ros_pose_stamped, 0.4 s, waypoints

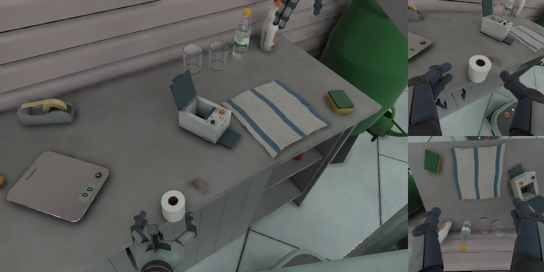R 659 -114 342, 0 0 -100, 0 100 0, 126, tips 0 -75 146, 12 74 147, -12 74 147. L 428 440 90, 75 -47 -47, -49 -87 10, 88, tips 0 53 145, 12 -52 147, -12 -52 147. Camera 171 538 706, 52 -38 -76, -54 -84 5
right_pose: {position: {x: 0.6594, y: -0.1145, z: 0.3416}, orientation: {x: 0.000, y: 1.000, z: 0.000, w: 0.000}}
right_gripper: {position: 0.1261}
right_thumb: {thumb_x: 0.0000, thumb_y: -0.0749, thumb_z: 0.1456}
right_index: {index_x: 0.0115, index_y: 0.0736, index_z: 0.1467}
right_middle: {middle_x: -0.0115, middle_y: 0.0736, middle_z: 0.1468}
left_pose: {position: {x: 0.4276, y: 0.4397, z: 0.0904}, orientation: {x: 0.834, y: -0.194, z: 0.487, w: 0.171}}
left_gripper: {position: 0.0879}
left_thumb: {thumb_x: 0.0000, thumb_y: 0.0534, thumb_z: 0.1452}
left_index: {index_x: 0.0115, index_y: -0.0516, index_z: 0.1467}
left_middle: {middle_x: -0.0115, middle_y: -0.0516, middle_z: 0.1467}

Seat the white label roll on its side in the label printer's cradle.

right_pose: {position: {x: 0.6597, y: -0.1146, z: 0.3414}, orientation: {x: 0.000, y: 1.000, z: 0.000, w: 0.000}}
left_pose: {position: {x: 0.4201, y: 0.4356, z: 0.0520}, orientation: {x: 0.728, y: -0.239, z: 0.612, w: 0.198}}
left_gripper: {position: 0.0883}
left_thumb: {thumb_x: 0.0000, thumb_y: 0.0535, thumb_z: 0.1450}
left_index: {index_x: 0.0115, index_y: -0.0520, index_z: 0.1467}
left_middle: {middle_x: -0.0115, middle_y: -0.0520, middle_z: 0.1467}
